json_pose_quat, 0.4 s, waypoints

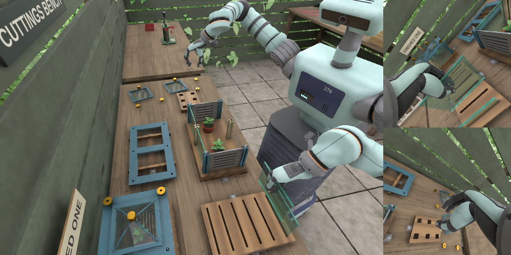R 476 -380 292, 0 0 -100, 71 -70 0, 29, tips 13 19 104, 20 60 105, 6 60 105. L 528 216 187, 1 0 -100, -96 27 -1, 0, tips 13 -32 104, 20 -46 105, 5 -45 106. Base. Camera 860 359 690, -32 -65 -69, -89 45 -1
{"right": {"position": [0.476, -0.380, 0.292], "rotation": [0.001, 0.922, 0.386, 0.002], "gripper": 0.029, "thumb": [0.013, 0.019, 0.104], "index": [0.020, 0.060, 0.105], "middle": [0.006, 0.060, 0.105]}, "left": {"position": [0.528, 0.216, 0.187], "rotation": [0.002, -0.603, 0.798, -0.003], "gripper": 0.000, "thumb": [0.013, -0.032, 0.104], "index": [0.020, -0.046, 0.105], "middle": [0.005, -0.045, 0.106]}, "base": [0.000, 0.000, 0.000]}

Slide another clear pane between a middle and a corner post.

{"right": {"position": [0.476, -0.381, 0.292]}, "left": {"position": [0.508, 0.143, 0.244], "rotation": [0.005, -0.603, 0.798, -0.005], "thumb": [0.014, -0.039, 0.102], "index": [0.019, -0.042, 0.104], "middle": [0.005, -0.042, 0.104]}}
